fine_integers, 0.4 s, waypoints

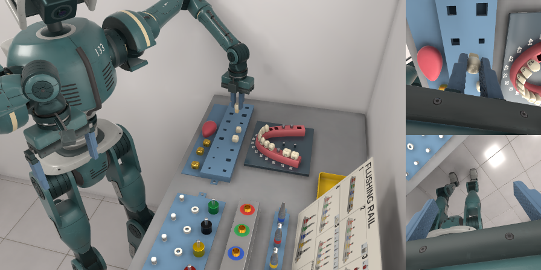R 357 -213 371, 0 0 -100, 0 -100 0, 110. L 248 511 110, 1 1 -100, 98 19 1, 18. Base. Camera 982 -467 923, -54 58 -62, 74 67 -3
35710,-21304,37080,-31409,-5,-19,11000,24796,51149,11021,-20002,-24210,-193,1833,0,0,0

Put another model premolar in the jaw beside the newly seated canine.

35817,-21260,37043,-31411,-3,2,11000,35085,53837,11887,-26059,-17512,-89,0,5,2,0
